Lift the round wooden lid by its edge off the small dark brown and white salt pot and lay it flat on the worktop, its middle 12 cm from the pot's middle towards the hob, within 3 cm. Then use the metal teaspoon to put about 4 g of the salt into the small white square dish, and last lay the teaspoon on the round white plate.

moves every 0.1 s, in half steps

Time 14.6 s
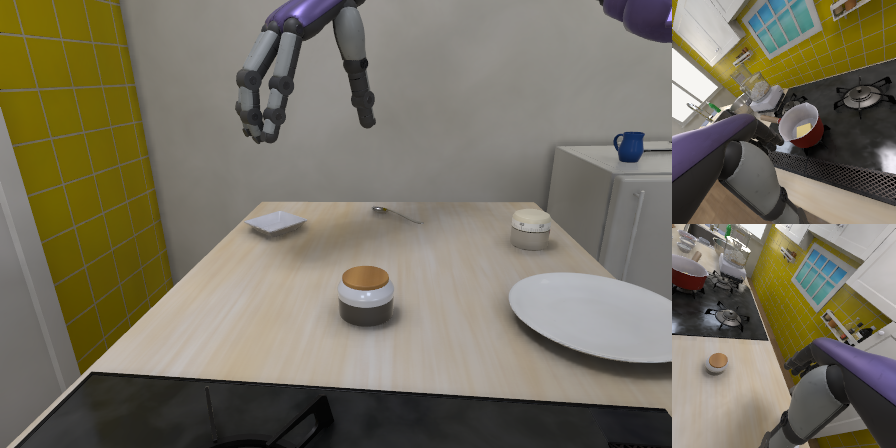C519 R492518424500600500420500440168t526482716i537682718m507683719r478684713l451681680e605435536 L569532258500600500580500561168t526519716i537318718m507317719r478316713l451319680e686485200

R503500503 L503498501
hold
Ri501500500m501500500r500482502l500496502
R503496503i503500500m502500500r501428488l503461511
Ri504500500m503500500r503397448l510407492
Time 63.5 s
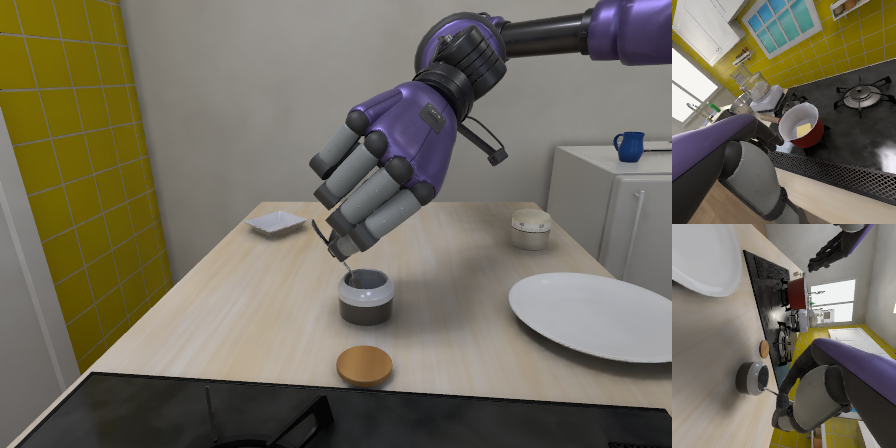C519 R495553375429571500492492401000t529570696i532591698m512577620r482572608l462570597e576487528 L569532258500600500580500561168t526519716i537318718m507317719r478316713l451319680e687485200

R488508503497496469500
R490510502493492466500
R492510501490492467500
R496508502489494470500
R498508501490496474500m499500501
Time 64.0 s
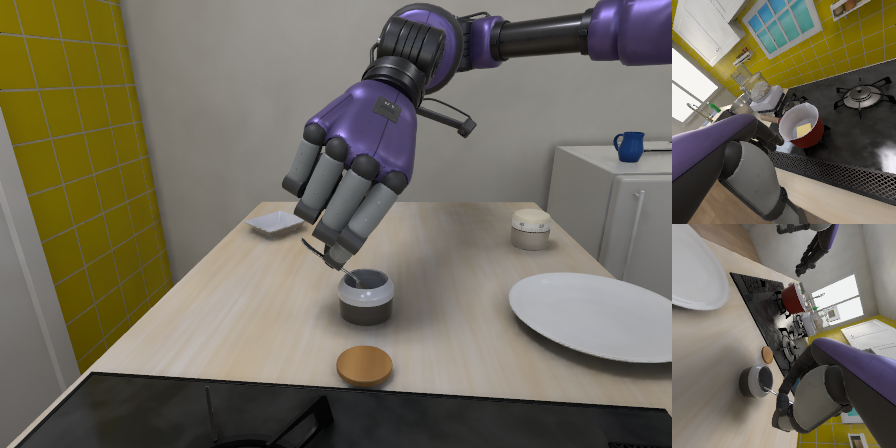C519 R494558375453588493495489401000t529570696i532592698m512577621r482572608l462570597e575487527 L569532258500600500580500561168t526519716i537318718m507317719r478316713l451319680e687485200

R499508498491498480500
R501506497493498485500
R503504501495498489500
R497500503495500485500
R487498506493498479500
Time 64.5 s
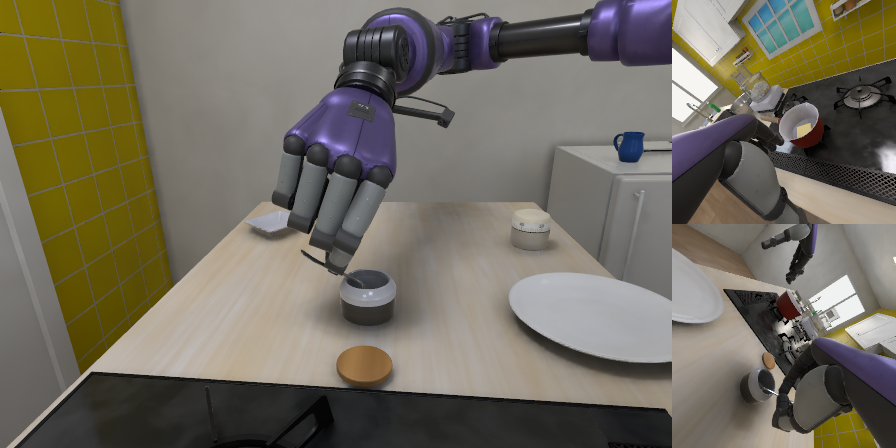C519 R495560374468594486496484401000t529570696i532592698m511576621r482572608l462570597e574487526 L569532258500600500580500561168t526519716i537318718m507317719r478316713l451319680e687485200

R480498505490496472500
R476500504487496466500
R476502504486496465500
R477504504489498466500
R478506501493500464500e446532434
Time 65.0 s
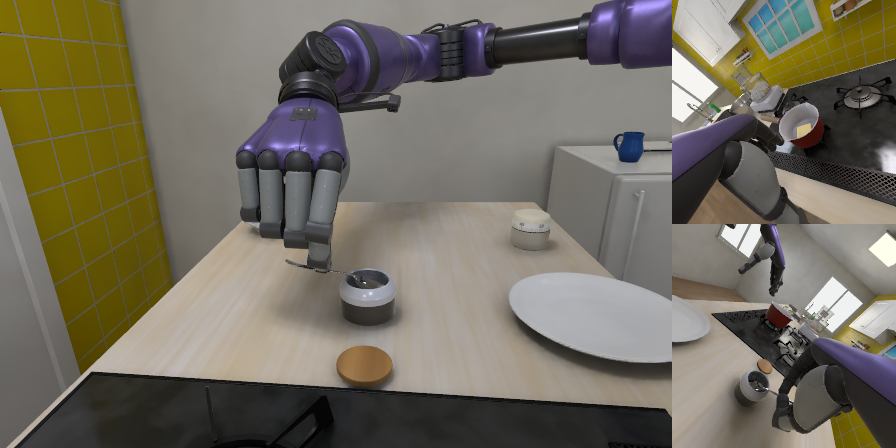C519 R491560374499597474495474404000t529570696i532592698m511576621r482572608l462570597e568492519 L569532258500600500580500561168t526519716i537318718m507317719r478316713l451319680e687485200

R480506500497502464500
R481504497500502465500
R486508498500502465500
R487506499500502465500
R489504500500502465500
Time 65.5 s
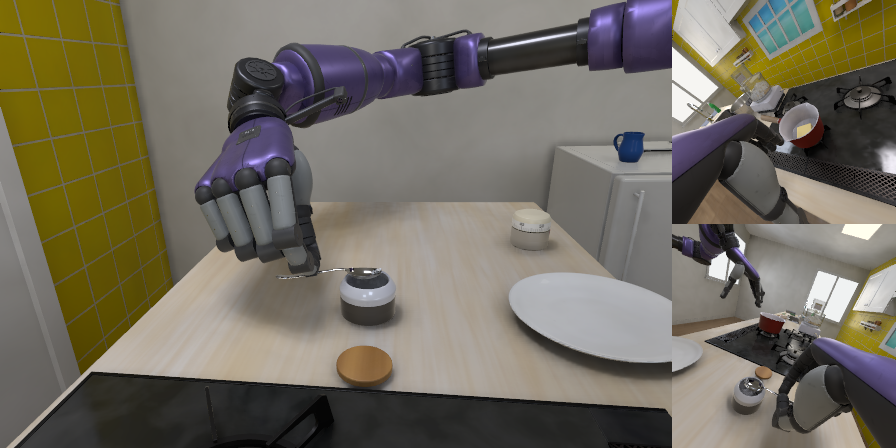C519 R488562374532590470485473405000t529570696i532592698m511576621r482572608l462570597e558499505 L569532258500600500580500561168t526519716i537318718m507317719r478316713l451319680e687485200

R494500501500500467500
R498500501499500470500
R498500501501502473500
R501502502502502475500
R503502501502500484500
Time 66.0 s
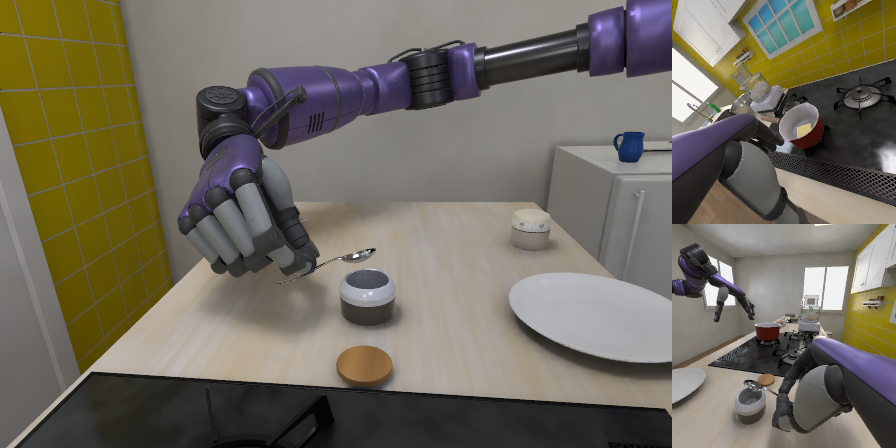C519 R488561373556576468477476405000t529570696i532592698m511576621r482572608l462570597e552505493 L569532258500600500580500561168t526519716i537318718m507317719r478316713l451319680e687485200

hold
hold
hold
hold
hold
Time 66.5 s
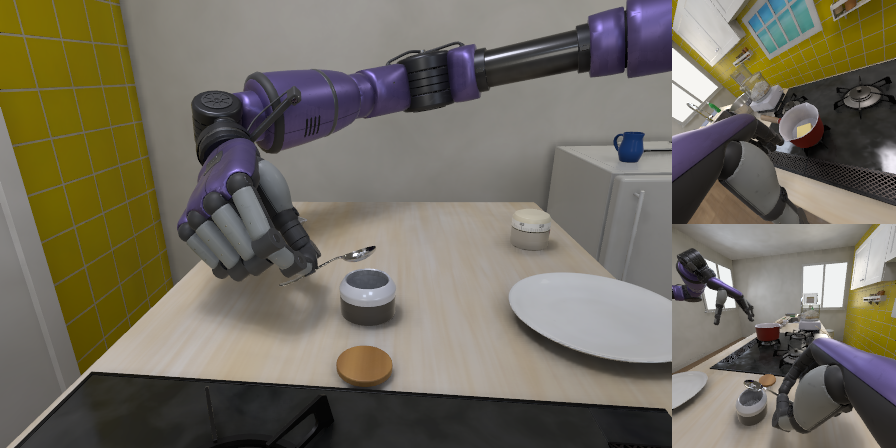C519 R488561373558575468477478405000t529570696i532592698m511576621r482572608l462570597e551505492 L569532258500600500580500561168t526519716i537318718m507317719r478316713l451319680e687485200

R495498518501502502500
R487496539502504504500
R473492567502510505500e498492501
R463490589503514507500e504488514
R457488600501516508500e508492518
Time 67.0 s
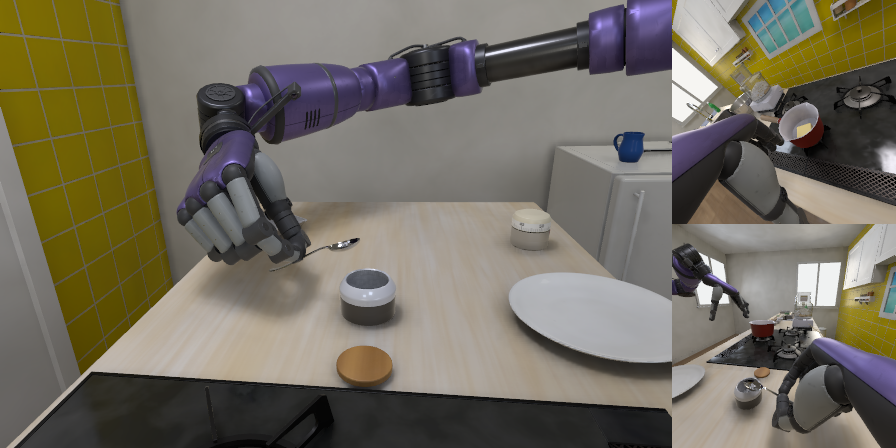C519 R482560386553578467472479406000t529570696i532592698m511576621r482572608l462570597e554502499 L569532258500600500580500561168t526519716i537318718m507317719r478316713l451319680e687484200

R458492602503514507500e508492512
R459492599503514507500e503492507
R461492599503514507500
R463492598506514508500
R463492598506514508500
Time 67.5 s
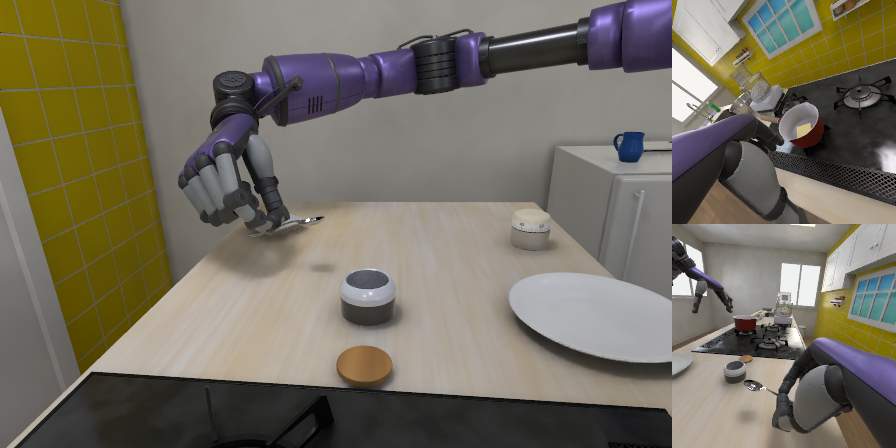C519 R469559412542582462461478411000t529570696i532592698m511576621r482572608l462570597e561497510 L569532258500600500580500561168t526519716i537318718m507317719r478316713l451319680e687485200

R465492597506514508500
R464492595506514508500
R462490596506514508500
R465492597505512506500e488498483
R466492596503512507500
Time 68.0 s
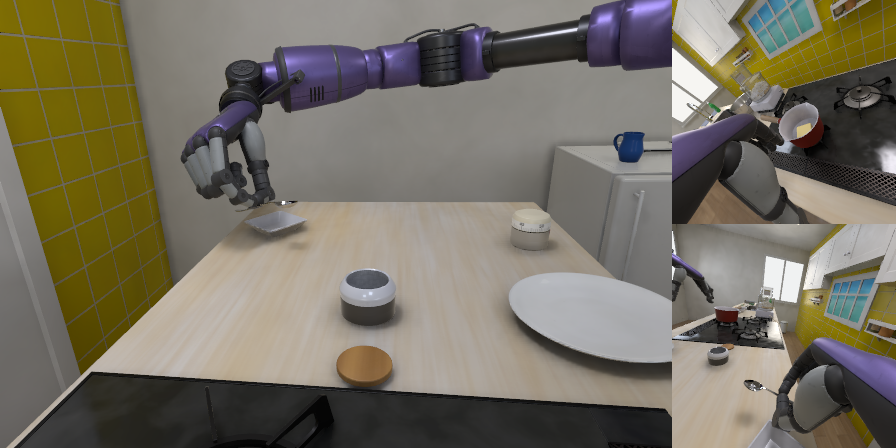C519 R458557438531586460450479416000t529570696i532592698m511576621r482572608l462570597e566493517 L569532258500600500580500561168t526519716i537318718m507317719r478316713l451319680e687485200

R466492594504514509500
R467494594509514509500
R471492587510514513500
R479490571515512519500
R489492553522510525500
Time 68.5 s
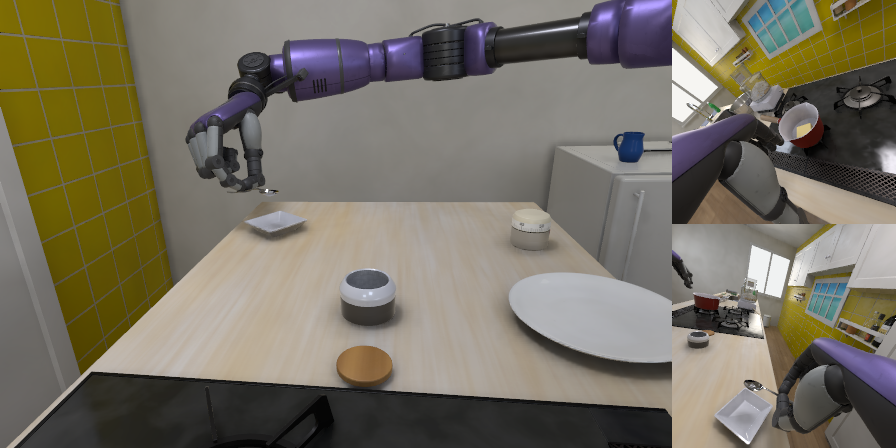C519 R448555462516591462443478421000t529570696i532592698m511576621r482572608l462570597e571490522 L569532258500600500580500561168t526519716i537318718m507317719r478316713l451319680e687485200

R499494531528508529500
R508496512529504531500
R514496498527502530500
R519496494525500531500
R520496491525500531500
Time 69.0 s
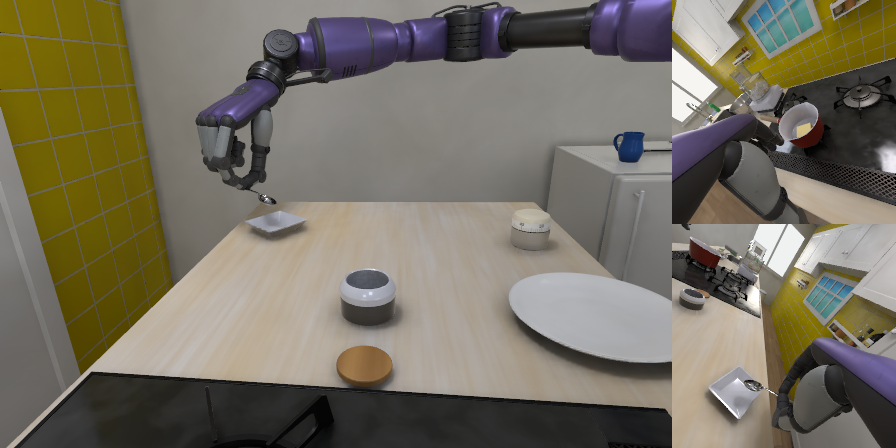C519 R447556468491599488444485419000t529570696i532592698m511576621r482572608l462570597e587479536 L569532258501600500580500561168t526519716i537318718m507317719r478316713l451319680e686484200

R523496488524502529500e529486520
R523494488525504526500e524490515
R522490486525506526500
R522484486523508522500
R524486485522508519500
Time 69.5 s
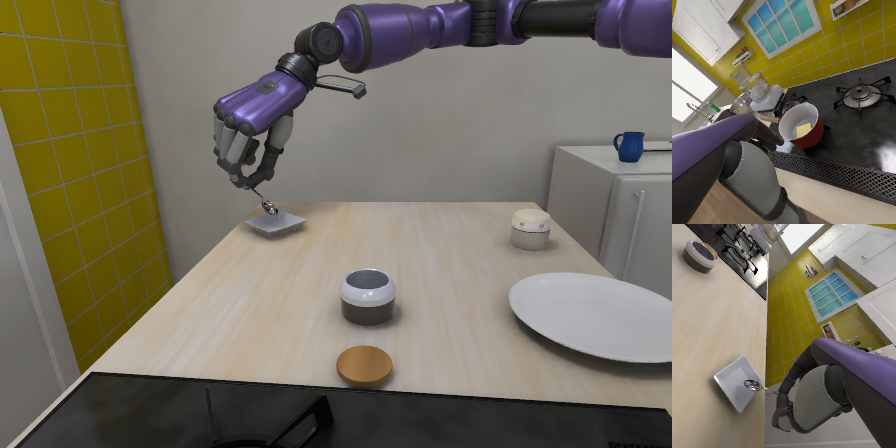C519 R451554467467593514441492420000t529570696i532592698m511576621r482572608l462570597e599471544 L569532258501600500580500561168t526519716i537318718m507317719r478316713l451319680e686484200

R520488487521506517500
R520490487521506517500e484490489
R520492487522508519500e476494485
R523494483524510520500e469516485
R520492482524510520500
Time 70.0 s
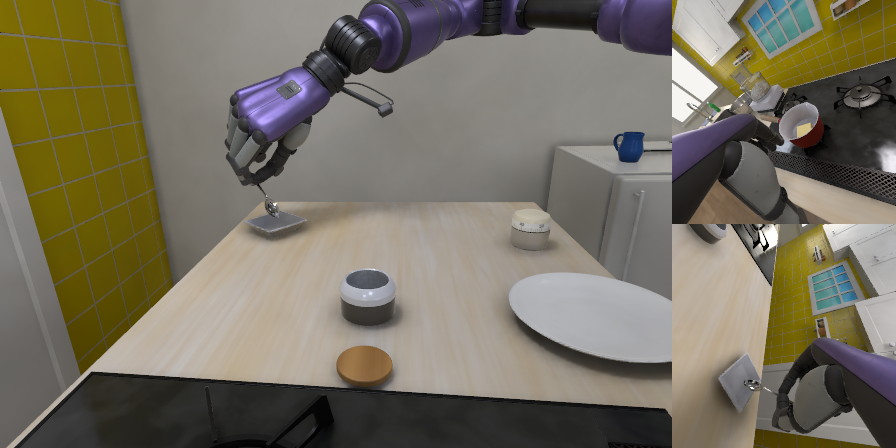C519 R455551464454581536434497425000t529570696i532591698m511576621r482572608l462570597e601466544 L569532258500600500580500561168t526519716i537318718m507317719r478316713l451319680e686485200

R520496482527510521500
R522498481529510520500
R521500479526510519500
R517500484523510516500
R509502491515506509500
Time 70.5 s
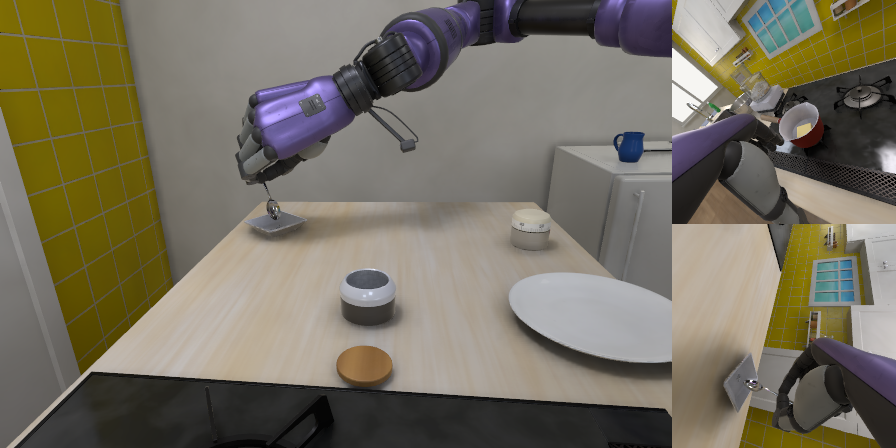C519 R459548460444561557428498431000t529570696i532591698m511576621r482572608l462570597e594471541 L569532258500600500580500561168t526519716i537318718m507317719r478316713l451319680e687485200

R504502500
hold
hold
R501498502501500497500
hold
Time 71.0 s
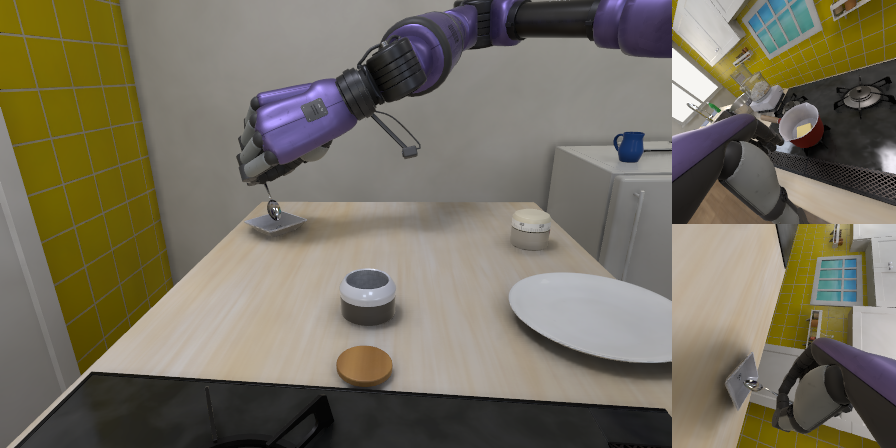C519 R459548460445558559427500432000t529570696i532591698m511576621r482572608l462570597e593472540 L569532258500600500580500561168t526519716i537318718m507317719r478316713l451319680e687485200

R501490502498500496500
R497474503496500495500
R494452501494500492500
R492434493490498487500
R501438473488498488500
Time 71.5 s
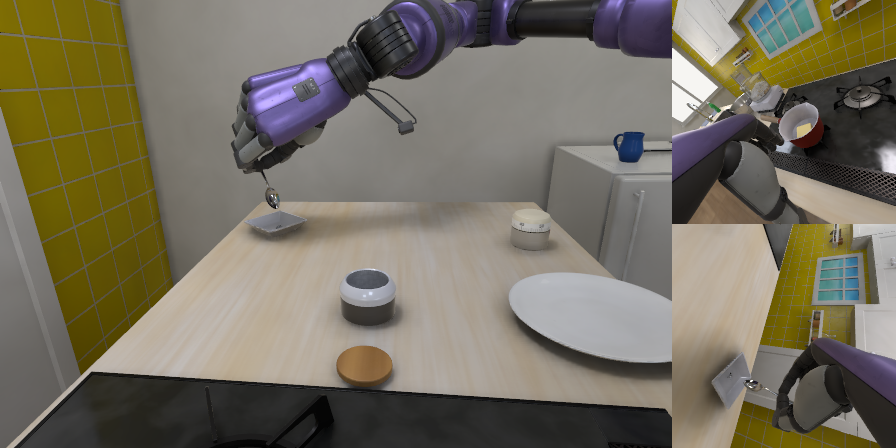C519 R458540459448564557428503431000t529570696i532591698m511576621r482572608l462570597e593472540 L569532258500600500580500561168t526519716i537318718m507317719r478316713l451319680e687485200

R523460444488496492500
R540486418488494499500
R548498411490492502500
R549502410493492503500
R552504411492492501500
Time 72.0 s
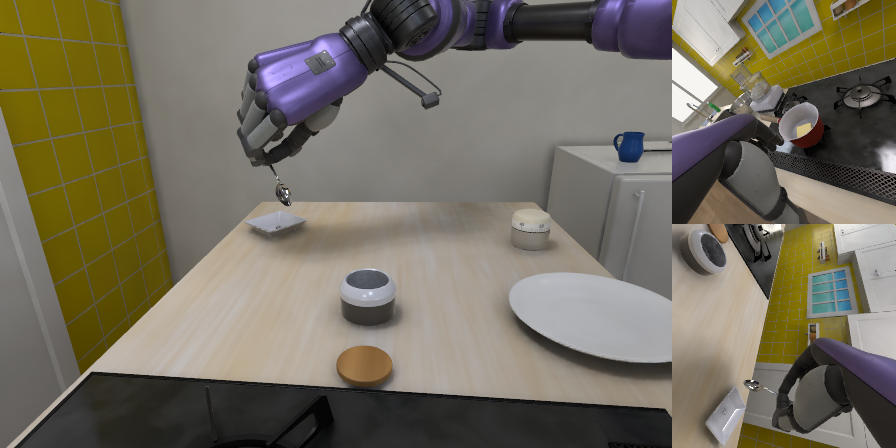C519 R467536438447571546432497427000t529570696i532591698m511576621r482572608l462570597e589475538 L569532258500600500580500561168t526519716i537318718m507317719r478316713l451319680e687485200

R550504412491492500500
R549504410489492500500
R549504410489492500500
R549504410491492500500
R549504410491492500500
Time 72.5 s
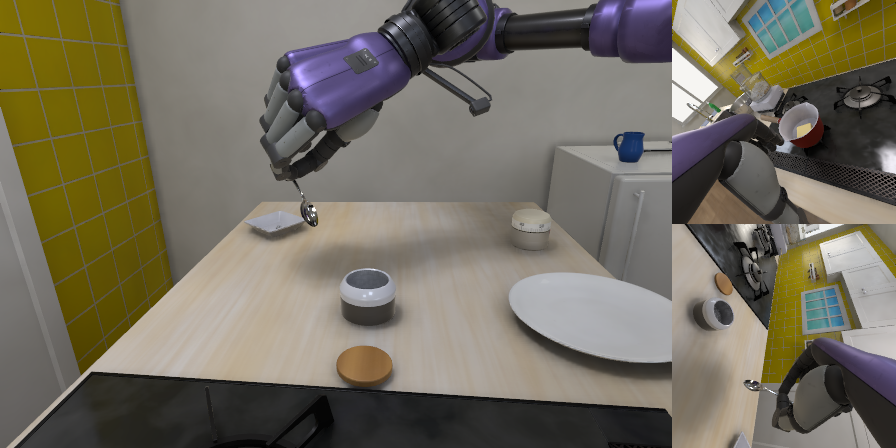C519 R480537412444574536437490423000t529570696i532591698m511576621r482572608l462570597e580482531 L569532258500600500580500561168t526519716i537318718m507317719r478316713l451319680e687485200

R549504410491490500500
R549504410491490500500
R548502411489492500500e441554437
R545504419490492498500e445550435
R536502433493492499500e454540446
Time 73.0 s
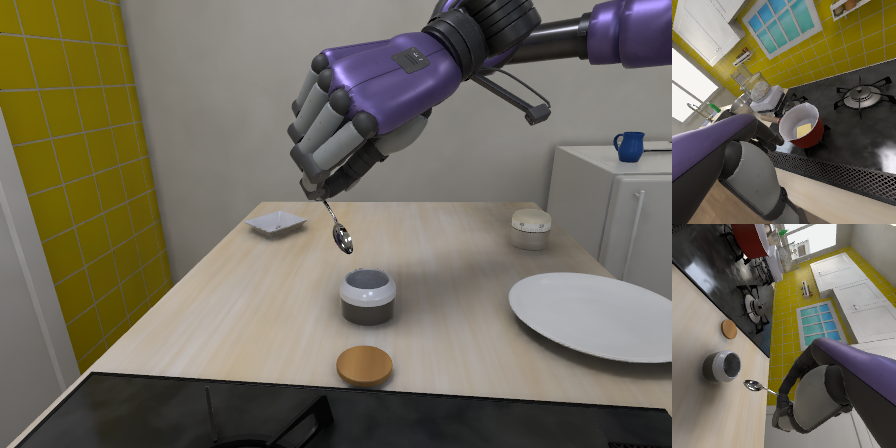C519 R493538387441577525443483420000t529570696i532591698m511576621r482572608l462570597e569493520 L569532258500600500580500561168t526519716i537318718m507317719r478316713l451319680e687484200

R527504457496494500500
R512498482
hold
hold
hold
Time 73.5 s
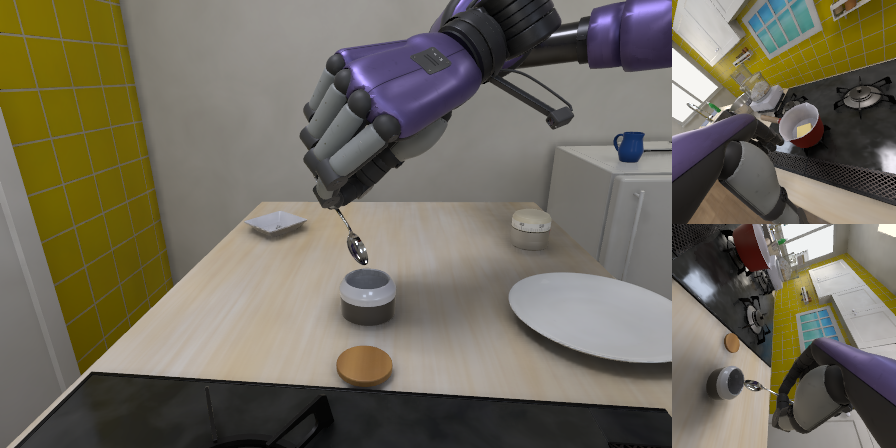C519 R496539381440577523445481418000t529570696i532591698m511576621r482572608l462570597e566495516 L569532258500600500580500561168t526519716i537318718m507317719r478316713l451319680e687485200

hold
hold
R502496504
hold
hold
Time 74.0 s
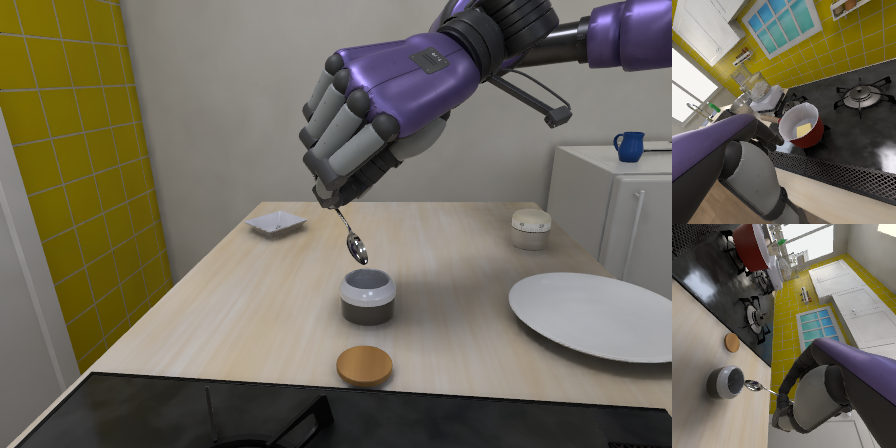C519 R496539381440577522445481418000t529570696i532591698m511576621r482572608l462570597e566495517 L569532258500600500580500561168t526519716i537318718m507317719r478316713l451319680e687485200

R501498502
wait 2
R508506494506500508500
R515516485514500518500
R519524478521500523500
R517526479523500522500
